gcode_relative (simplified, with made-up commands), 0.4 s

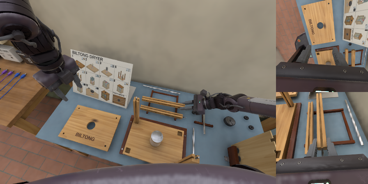R 484 -303 73, 27 74 -61, 94 -34 0, 24. L 415 218 373, -1 0 -100, 82 -57 -1, 59. Base. Head -4 54. Camera 128 -7 742, 58 -4 -81, -7 -100 0

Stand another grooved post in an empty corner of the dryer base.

T1 G91 G1 X-1.0 Y17.6 Z66.0 A-14.4 B5.3 C-0.5 S0.5
